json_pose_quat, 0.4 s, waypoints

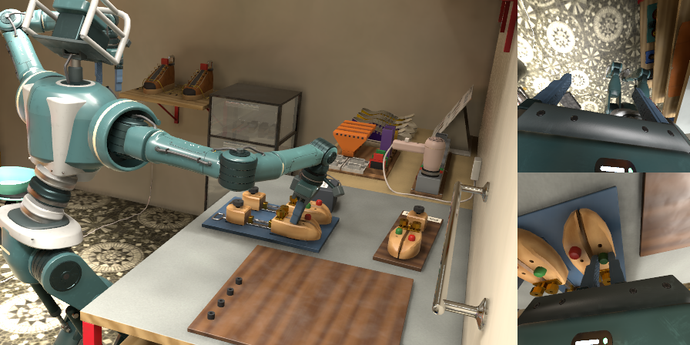R 430 -476 74, -11 24 -97, -91 -42 0, 18. L 301 289 316, 0 0 -100, 0 -100 0, 110. Base. Camera -756 -1481 728, 68 66 -32, 72 -69 7
{"right": {"position": [0.430, -0.476, 0.074], "rotation": [0.071, -0.836, 0.533, 0.111], "gripper": 0.018}, "left": {"position": [0.301, 0.289, 0.316], "rotation": [0.000, 1.000, 0.000, 0.000], "gripper": 0.110}, "base": [0.000, 0.000, 0.000]}

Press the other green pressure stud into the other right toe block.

{"right": {"position": [0.430, -0.476, 0.075], "gripper": 0.051}, "left": {"position": [0.301, 0.288, 0.316]}}
